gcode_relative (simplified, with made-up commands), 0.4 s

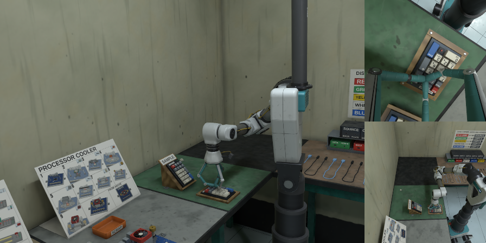R 362 -127 11, 0 0 -100, 19 98 0, 0, tips 0 -5 167, 5 2 167, -5 3 167. Base. Camera -156 1266 724, 42 -88 -24, -91 -42 -6

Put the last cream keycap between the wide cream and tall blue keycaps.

G91 G1 X0.0 Y0.0 Z0.0 A0.0 B0.0 C0.0 S0.4
